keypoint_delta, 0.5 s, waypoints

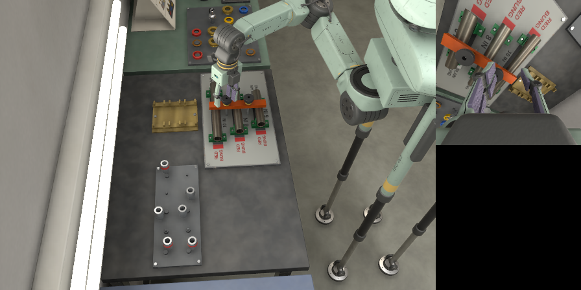R 16 1037 971, -5 100 -2, -77 -5 -63, 50. Base. Camera 1165, -1 80 60, 100 1 0

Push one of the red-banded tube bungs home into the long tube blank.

R495509333412500488478478459 B500500500
